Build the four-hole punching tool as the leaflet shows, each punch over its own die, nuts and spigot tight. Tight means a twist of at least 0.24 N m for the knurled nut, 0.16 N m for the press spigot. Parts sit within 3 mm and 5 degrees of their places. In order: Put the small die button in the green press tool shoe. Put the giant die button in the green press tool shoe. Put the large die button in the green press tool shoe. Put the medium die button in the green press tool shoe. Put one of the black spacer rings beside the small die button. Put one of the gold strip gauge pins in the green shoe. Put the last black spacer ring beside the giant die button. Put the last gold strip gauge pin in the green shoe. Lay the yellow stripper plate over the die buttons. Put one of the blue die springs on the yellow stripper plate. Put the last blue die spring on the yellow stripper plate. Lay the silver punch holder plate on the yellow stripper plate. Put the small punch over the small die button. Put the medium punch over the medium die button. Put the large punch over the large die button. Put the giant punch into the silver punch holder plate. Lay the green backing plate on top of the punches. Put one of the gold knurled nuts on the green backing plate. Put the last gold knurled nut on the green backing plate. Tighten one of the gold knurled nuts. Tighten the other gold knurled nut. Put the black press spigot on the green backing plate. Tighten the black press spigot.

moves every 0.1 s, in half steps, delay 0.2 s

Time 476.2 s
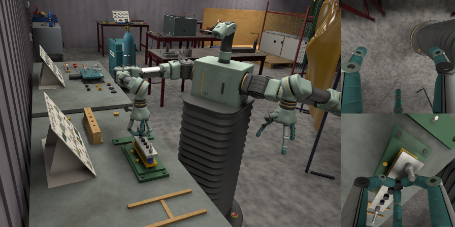C524 R476658530505600494591498542017t500485631i514507632m483508630e444605598 L621630488500600500418500558142t500582647i571459647m429459647e686592504

hold
R499500504500496500500t500503499i496497498m504498498
R499498502t500501499i499499499m502499499
R499498502500494500500t500499500i501500500m499500500
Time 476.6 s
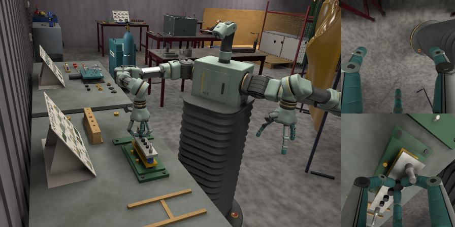C524 R476658530505600493591498542017t500485631i514507632m483508630e444605598 L621630488500600500418500558142t500582647i571459647m429459647e686592504

R499498502500494500500t500498500i502501500m498501500
R499496504500492500500t500497500i502502500m498501500
R501494506
R499480504500496500500i501501500m499501500
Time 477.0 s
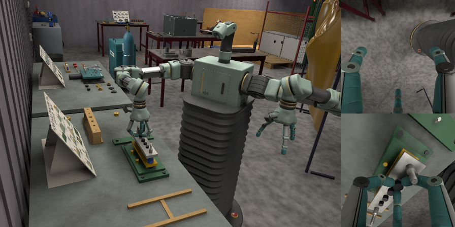C524 R476658530505600494589498546021t500483631i516508632m481509630e445604598 L621630488500600500418500558142t500582647i571459647m429459647e686592504

R500462503
R498432503t500498501i502501501m500501501
R494412511498496499500m502500502
R485426539500480500500t500498501i502502501m502501502
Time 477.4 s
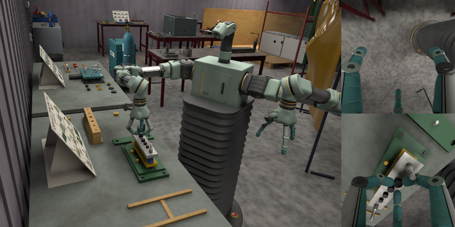C524 R476652530505600494588498547024t500481632i517509632m480509630e444601598 L621630488500600500418500558142t500582647i571459647m429459647e686592504

R475460566499460502500m501501501
R470498583499440502500t500499500
R471518581498428503500
R476528575499422504500
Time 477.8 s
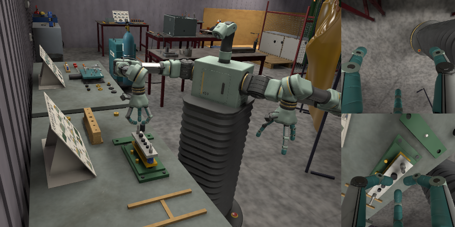C524 R472644539506600494577499564026t500479632i518511633m482510632e442594607 L621630488500600500418500558142t500582647i571459647m429459647e686592504

R481530566501420506500
R483532560501418506500
R483532555501418506500
R482532557501418506500
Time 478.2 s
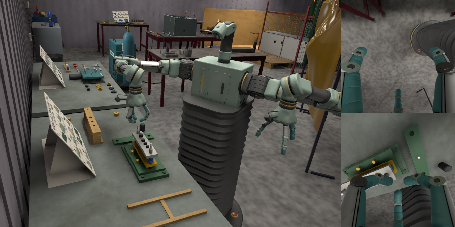C524 R468649551505600497537501593027t500479632i519511633m482511632e440594618 L621630488500600500418500558142t500582647i571459647m429459647e686592504

R481534561501418506500
R473542575501418506500
R468554586502422507500
R468566586502440504500
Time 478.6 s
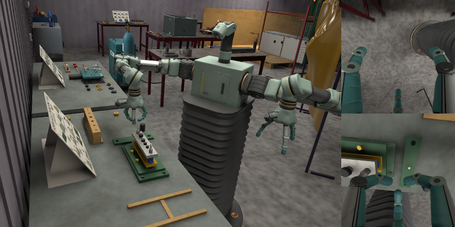C524 R465656561502600499487501599027t500479632i519511633m482511632e439595628 L621630488500600500418500558142t500582647i571459647m429459647e686592504

R473572575502460504500
R483566550500478503500
R494554525
R498532509500498500500
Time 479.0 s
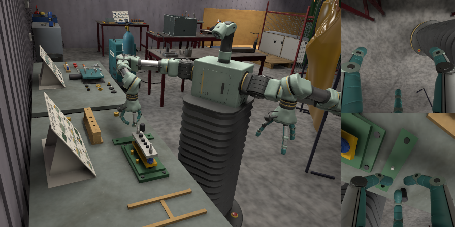C524 R460668575500600501459500591027t500479632i519511633m482511632e440599641 L621630488500600500418500558142t500582647i571459647m429459647e686592504

hold
hold
hold
hold
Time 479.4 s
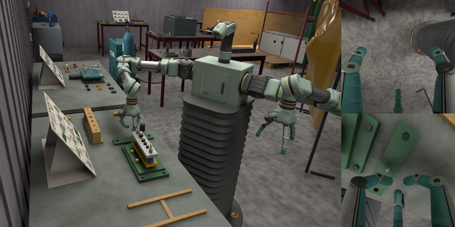C524 R459673576500600501458499591027t500479632i519511633m482511632e440601642 L621630488500600500418500558142t500582647i571459647m429459647e686592504

hold
hold
R501498498
hold
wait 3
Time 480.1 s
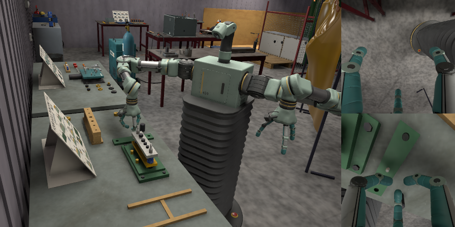C524 R459673575500600501458499591027t500479632i519511633m482511632e440601642 L621630488500600500418500558142t500582647i571459647m429459647e686592504

Rt500493506i506504506m494504506
Rt500474515i522513515m478513515
Rt500457515i537522515m462522515
Rt500450507i544525507m456525507
Ri530517500m470517500
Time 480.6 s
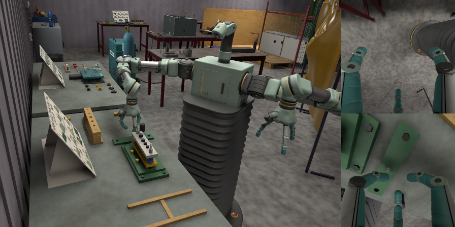C524 R459673575500600501458499591057t500463644i531518644m469518643e440601642 L621630488500600500418500558142t500582647i571459647m429459647e686592504

Rt500481497i518510497m482510497
hold
hold
Rt500501500i501501499m500500499
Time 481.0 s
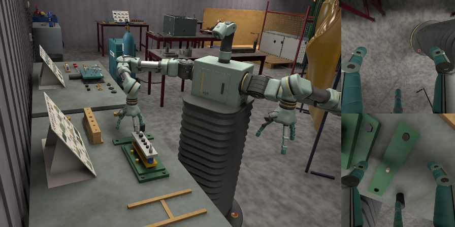C524 R459673575500600501458499591142t500419646i570540647m430540647e440601642 L621630488500600500418500558142t500582647i571459647m429459647e686592504

Rt500501499i496497501m506497502
Rt500498499i493496503m507496503
Rt500499499i493496503m507496503
Ri493496502m507496502
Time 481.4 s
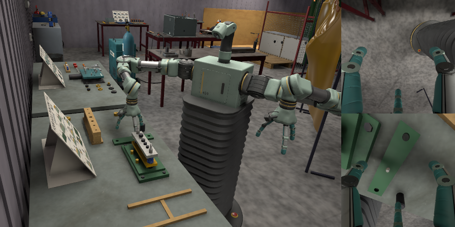C524 R459673575500600501458499591141t500419646i567539648m433538648e440601642 L621630488500600500418500558142t500582647i571459647m429459647e686592504

Rt500500499i493496502m507496502
Rt500501500i493496502m507496502
Rt500502501i493496502m507496502
Rt500503501i493496501m507496501
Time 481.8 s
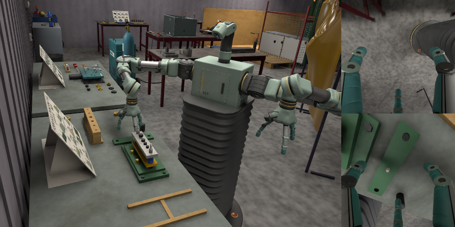C524 R459673575500600501458499591129t500418645i559534650m441534650e440601642 L621630488500600500418500558142t500582647i571459647m429459647e686592504

Ri493496501m507496501
Rt500502500i493496501m507496501
Rt500503501i493496501m507496501
Rt500504501i493496501m507496501
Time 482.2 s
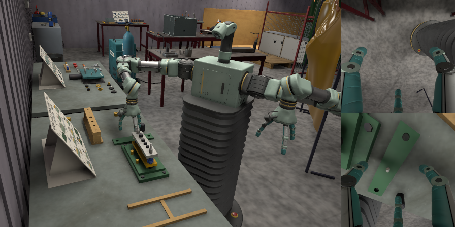C524 R459673575500600501458499591115t500422646i551529652m449529652e440601642 L621630488500600500418500558142t500582647i571459647m429459647e686592504

Rt500505500i493496500m507496500
R502498501500498500500t500504500i493496500m507496500
Rt500505500i493496500m507496500
Rt500505500i493496500m507496500
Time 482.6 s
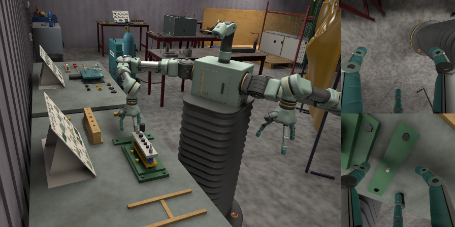C524 R459673575500600501458499591098t500427646i543525652m458524652e440601642 L621630488500600500418500558142t500582647i571459647m429459647e686592504

R500496503t500503500i493496499m507496499
Ri493496499m507496499
R502496501t500499500i493496499m507496499
Ri493496499m507496499
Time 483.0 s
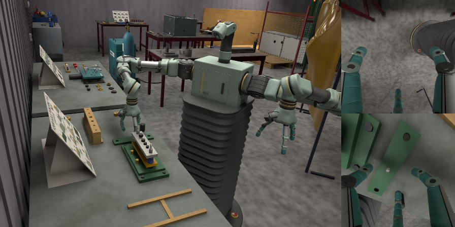C524 R459672575500600501457499590084t500431647i536521652m465520652e440601641 L621630488500600500418500558142t500582647i571459647m429459647e686592504

R502498501500502500500t500499500i493496499m507496499
R502504501i493496498m507496498
R502512501i493496498m506496498
R503522500i494497499m506497499
